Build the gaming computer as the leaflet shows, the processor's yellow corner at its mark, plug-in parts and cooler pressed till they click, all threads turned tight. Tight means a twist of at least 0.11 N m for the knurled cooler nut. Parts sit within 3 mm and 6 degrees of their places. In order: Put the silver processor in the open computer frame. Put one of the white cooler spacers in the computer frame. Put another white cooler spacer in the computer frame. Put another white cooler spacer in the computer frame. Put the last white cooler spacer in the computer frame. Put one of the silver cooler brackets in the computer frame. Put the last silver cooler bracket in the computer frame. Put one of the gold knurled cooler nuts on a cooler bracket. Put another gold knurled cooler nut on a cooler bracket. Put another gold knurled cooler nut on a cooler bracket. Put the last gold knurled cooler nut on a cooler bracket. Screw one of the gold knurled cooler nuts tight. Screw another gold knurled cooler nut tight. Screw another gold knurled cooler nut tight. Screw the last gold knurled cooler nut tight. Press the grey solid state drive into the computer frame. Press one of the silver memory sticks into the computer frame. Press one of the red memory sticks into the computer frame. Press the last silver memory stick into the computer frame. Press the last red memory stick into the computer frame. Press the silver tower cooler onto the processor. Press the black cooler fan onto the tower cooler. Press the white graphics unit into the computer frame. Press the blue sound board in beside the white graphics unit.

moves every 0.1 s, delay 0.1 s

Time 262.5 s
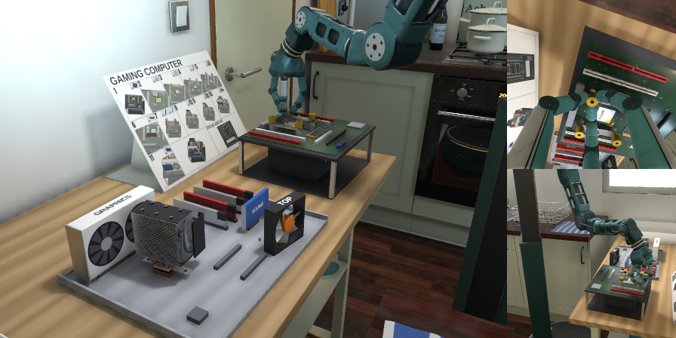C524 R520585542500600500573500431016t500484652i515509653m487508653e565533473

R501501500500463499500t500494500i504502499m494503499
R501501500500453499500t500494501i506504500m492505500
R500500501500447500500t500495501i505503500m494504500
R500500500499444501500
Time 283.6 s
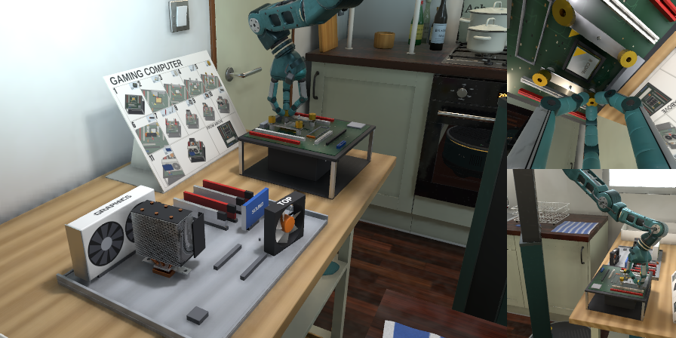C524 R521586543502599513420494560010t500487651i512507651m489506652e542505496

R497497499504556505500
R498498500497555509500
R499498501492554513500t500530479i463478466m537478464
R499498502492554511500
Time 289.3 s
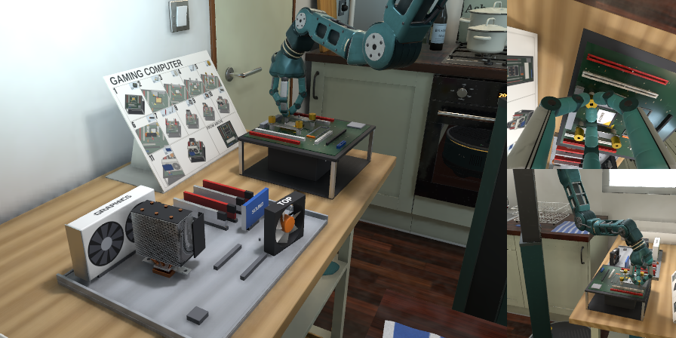C524 R521586543500600500570500429009t500488651i510506652m487508652e565533473

hold
Rt500522486i470484476m531482476
R499499497499501500500t500508496i489494494m512493494
Rt500499500i501500500m500500501
R499497497t500499500m499500500
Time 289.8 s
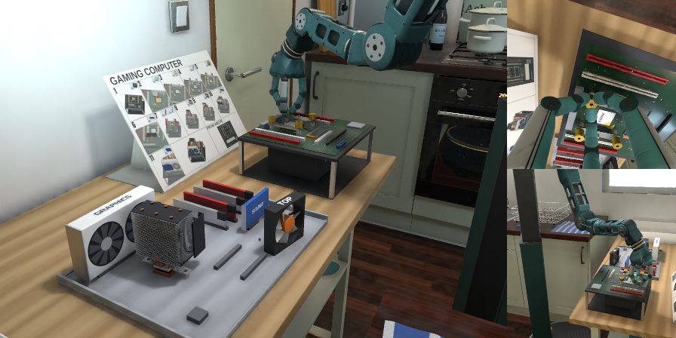C524 R521586543500600500570500429010t500488651i511506652m486508652e565533473

R499486497t500499499i501500499m499501499
R499476498t500499499i500500499m498501499
R499481500t500495500i505503499m495503500
R500493500t500493501i508504500m495503500
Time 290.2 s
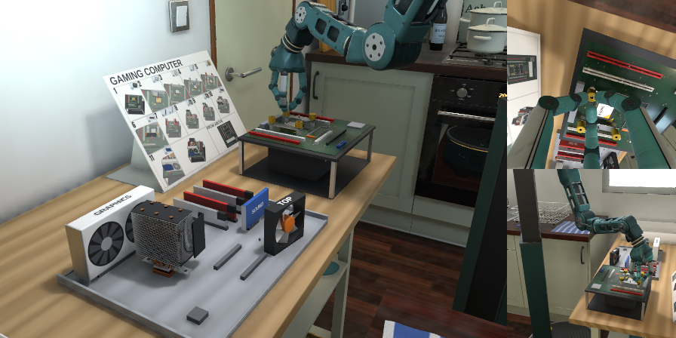C524 R520581542500600500570500428014t500485651i512507652m485509652e565533473

Rt500493501
Rt500496501i504502501m498501500
B499500500
B490500500
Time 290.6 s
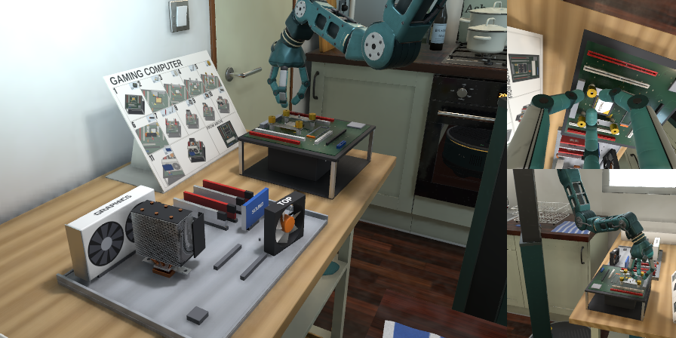C524 R520579542500600500570500428029t500478652i520511652m480512652e565533473

Rt500499500 B477500500
B466500500
B466500500
B476500500
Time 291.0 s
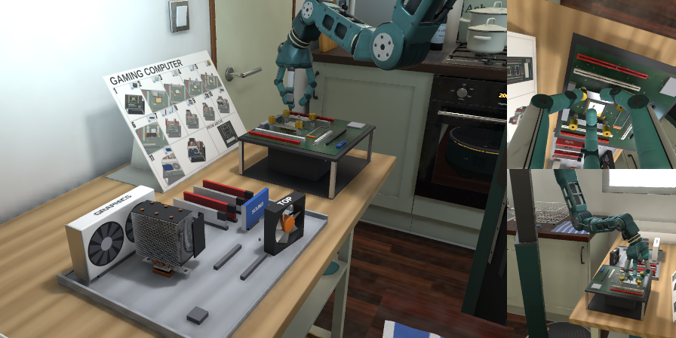C524 R527580542501600500570499428030t500476652i520512653m480512652e573532473

hold
R493502500
hold
hold
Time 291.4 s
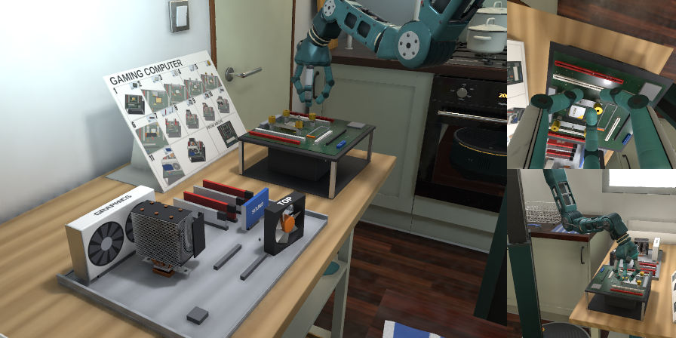C524 R536579542499600500570500428030t500476652i520512653m480512652e579533473

hold
hold
hold
hold
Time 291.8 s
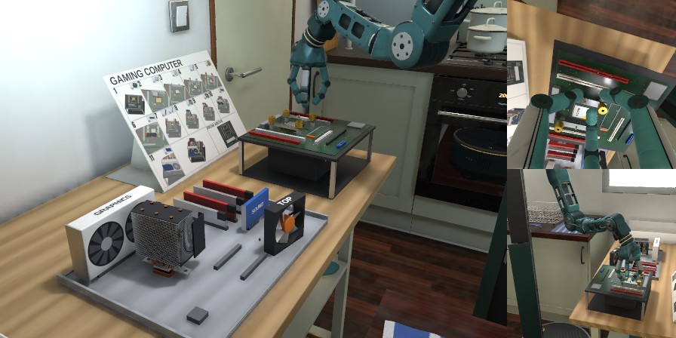C524 R534579542500600500570500428030t500476652i520512653m480512652e579532473

hold
hold
R498498499503491504500
R496496497506482508500
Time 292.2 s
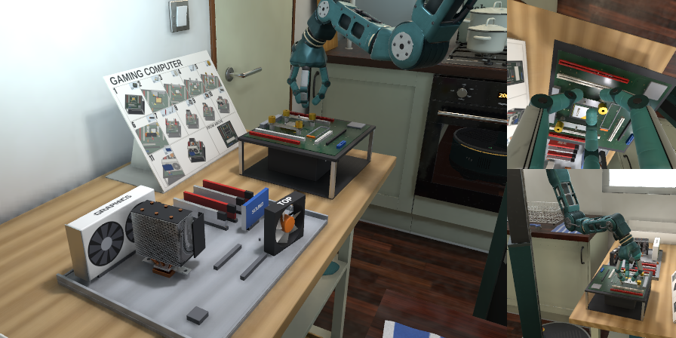C524 R534579542500600500570500428030t500476652i520512653m480512652e579532473

R494496496509473509500
R492496495511468509500
R491497496513465508500
R491497496514464505500
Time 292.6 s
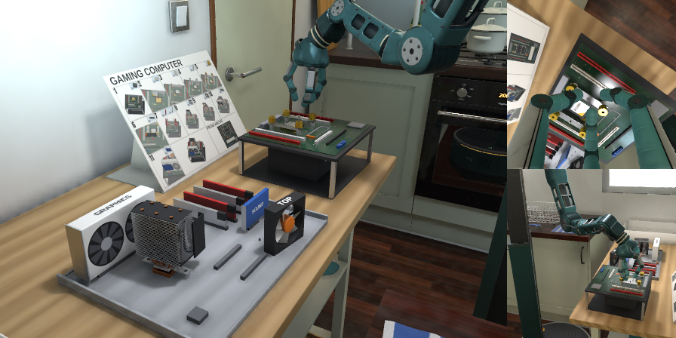C524 R531577541487599509589516457031t500476652i520512653m480512652e583535470

R492497497515463503500
R493496498515463502500
R493497498516463500500
R492498497517464499500
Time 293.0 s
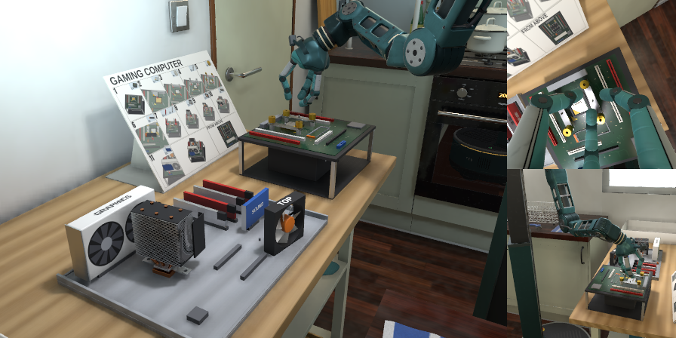C524 R527576540474595520596524512031t500476652i520512653m480512652e585535471

R492500497518464497500
R492499498518465496500
R492500498519465495500
R493501497519466494500
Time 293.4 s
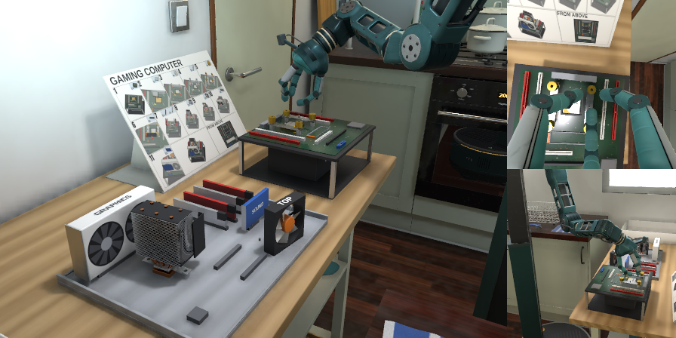C524 R524575539465589528577510563031t500476652i520512653m480512652e583533474

R493501497520467493500
R493501497520467492500
R492501497520467490500
R492501498520467489500
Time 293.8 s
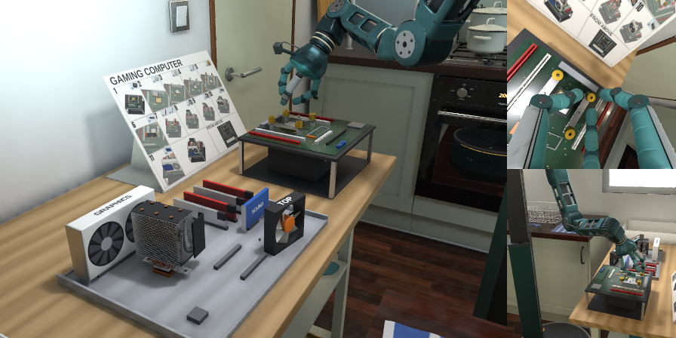C524 R521576538458584534538482591031t500476652i520512653m480512652e580532476

R492502498520468488500
R493502497520468488500
R493501496520468487500
R494500496519468486500
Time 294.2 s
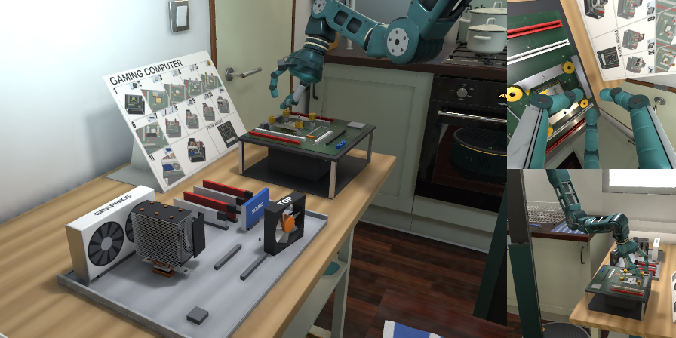C524 R517577537455581538489453588031t500476652i520512653m480512652e576531475

R494500496518468485500
R494500496518469484500
R494500496517469483500
R495499496516468483500
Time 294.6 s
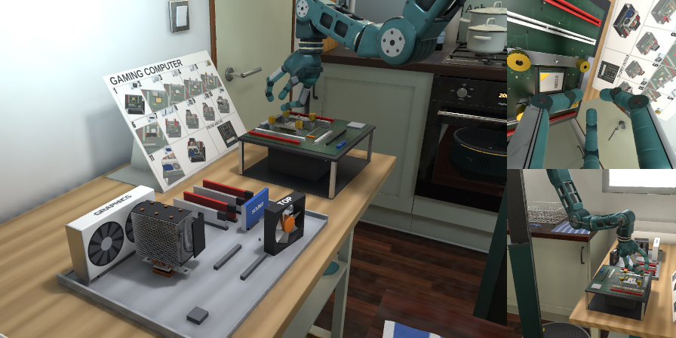C524 R515577536454580538443441557031t500476652i520512653m480512652e572531473

R495499496515468483500
R496499496515467483500
R496498495513467482500
R496498495512467482500
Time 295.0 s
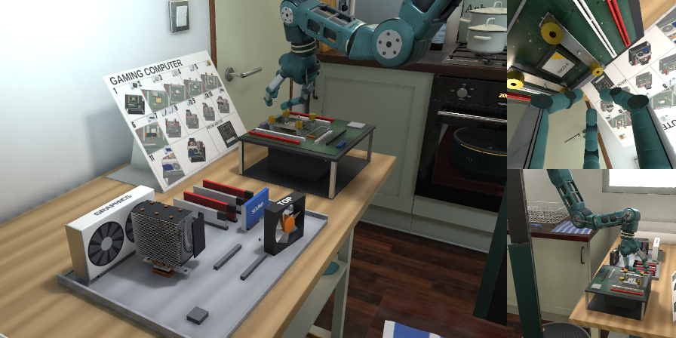C524 R513576534457583535413451509031t500476652i520512653m480512652e568531469

R496498495511466482500
R497498495510466482500
R497498495509465483500
R497498495508465483500
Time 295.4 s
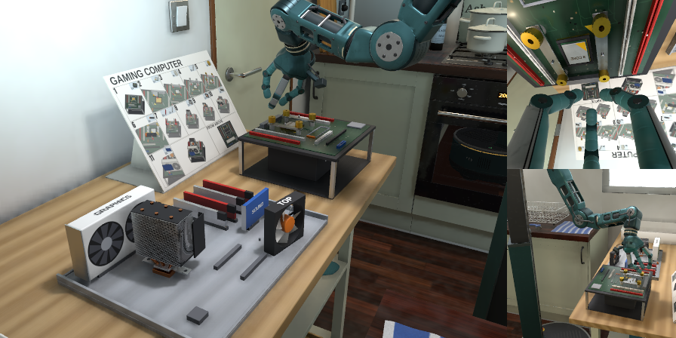C524 R512576532464589529412478459031t500476652i520512653m480512652e567531466

R498498495507465483500
R497498496506465484500
R497499495504464485500
R497499495502463485500
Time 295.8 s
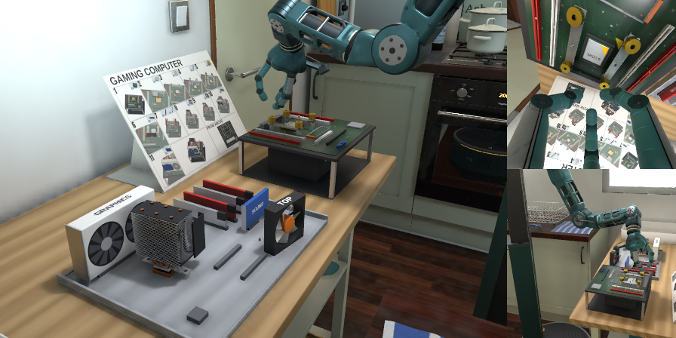C524 R511575530473594522441502419031t500476652i520512653m480512652e567532463

R497500495501463485500
R496500496500463486500
R496503496497463486500
R497506496495465487500
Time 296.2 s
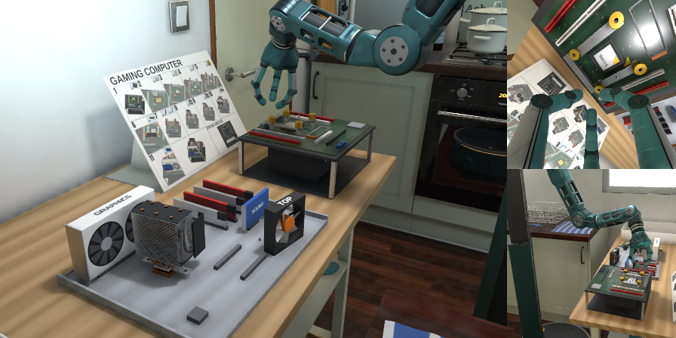C524 R509575528485598512492511401031t500476652i520512653m480512652e568533463

R499509497494472489500
R501510499495480492500
R501507499497489496500
hold
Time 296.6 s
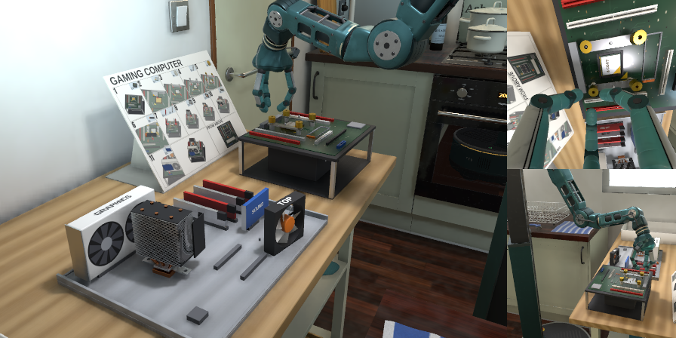C524 R509578526499600501534501406031t500476652i520512653m480512652e566530467

hold
hold
R500500500500500500500
R501504500
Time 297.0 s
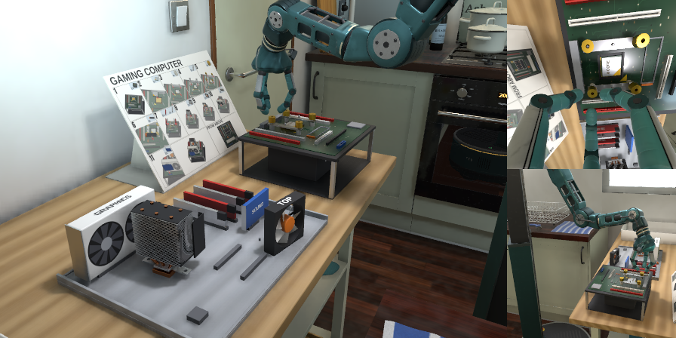C524 R509579526500600500537500407031t500476652i520512653m480512652e566530467

R502510500
R502514500500501500500
R501515500
R500511500
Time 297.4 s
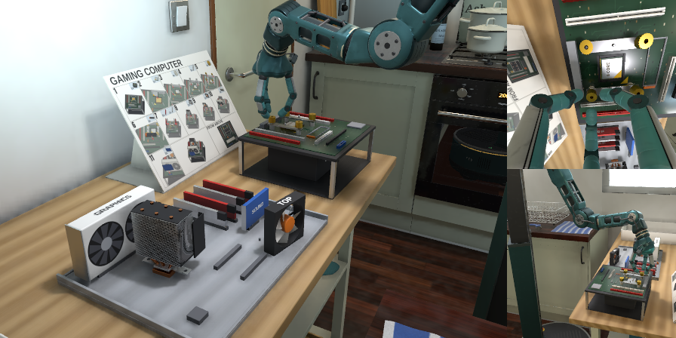C524 R510582526500600500537500407031t500476652i520512653m480512652e566531467

R500506500
hold
hold
hold
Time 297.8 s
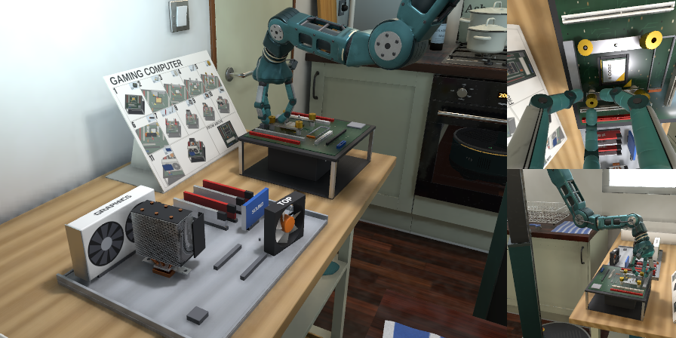C524 R510585526500600500537500407031t500476652i520512653m480512652e566531467

Rt500504500i495497500m503498500
hold
Rt500504500i495497500m504498500
Rt500504500i495497499m504498500
R500500500500501500500t500504500i495497499m504498500
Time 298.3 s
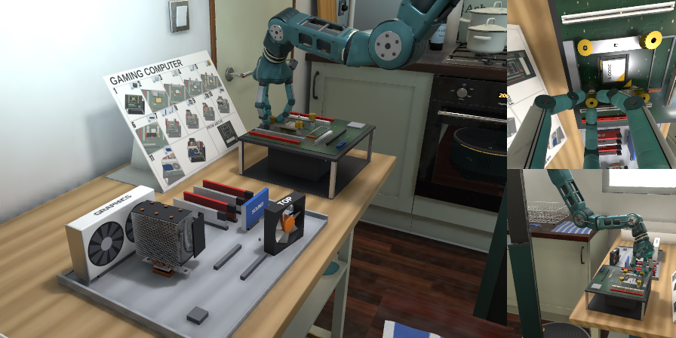C524 R510585526500600500537500407021t500480652i515509653m483510652e566531467

Rt500504500i496497500m504498500
R500499500500502500500t500504500i501500500m504498500
R499499500500506500500t500499500m504498500
R499500499500523500500t500503498i494497497m504498498
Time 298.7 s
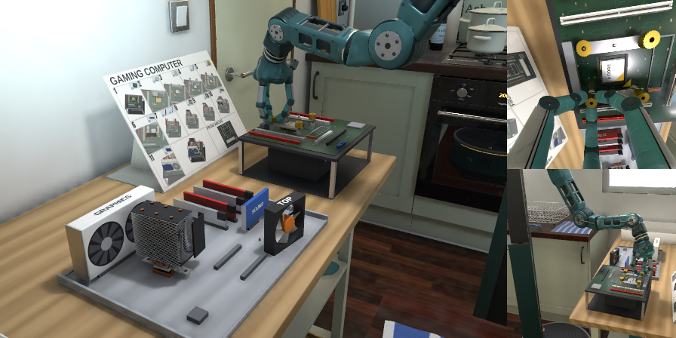C524 R510585526500600500534500406015t500484653i514508653m486508653e566531467

R500500499500540500500t500508496i487493494m509495495
R500500500500551500500t500510496i486492493m510494494
R500500500500555499500t500511495i486491492m511494493
R499500500500557499500t500512494i485491491m513492492
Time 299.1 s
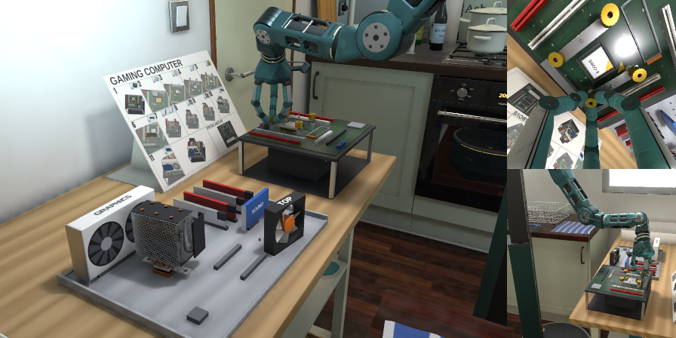C524 R510586526499600500477499403013t500484652i512507652m488507652e560527468

R499499500500557500500t500513494i483490490m515491491
R500499499501556501500t500515492i481489488m517491489
R500499499501556503500
R500498499502556506500t500514493
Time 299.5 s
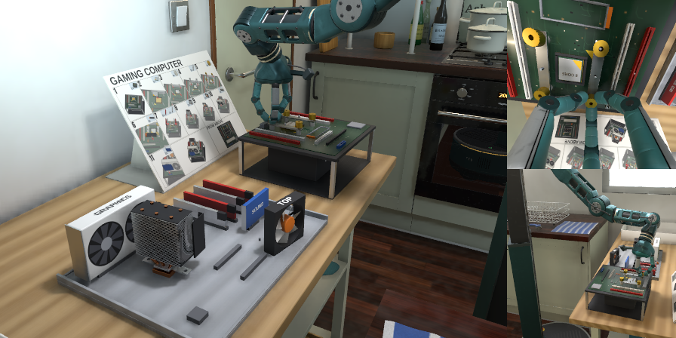C524 R510586526498600502414499449012t500485652i512507652m488507652e548515476

R501498499502556508500i482489489
R501498499501555509500
R500498499499556508500
R500498500497556507500
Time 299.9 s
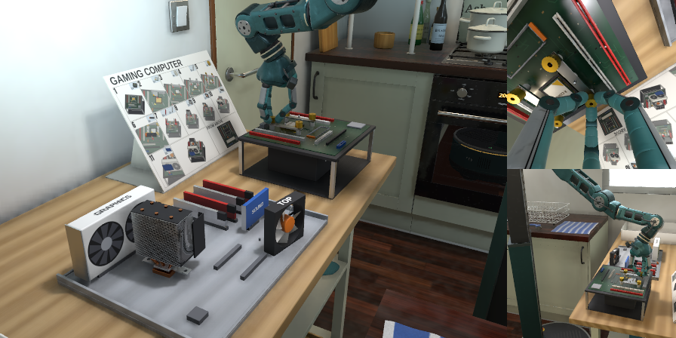C524 R510586526491599509404489527012t500485652i512507652m488507652e546508483

R500498500495555506500
R500498500494555505500
R500498500494556505500
R500498500493556502500
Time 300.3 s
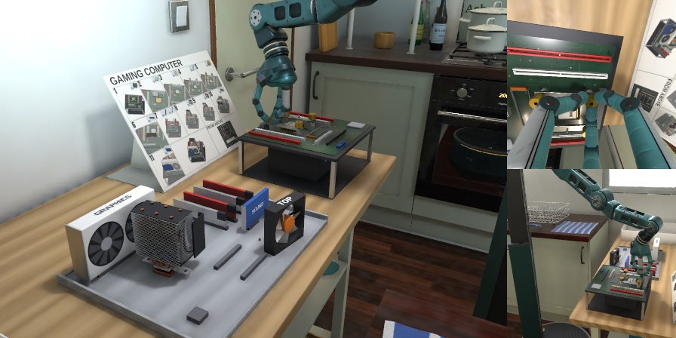C524 R510586526491599510454487588012t500485652i512507652m488507652e549505490

R499499500491555500500
R499499501491555498500
R499499501493555497500
R499499500495556498500
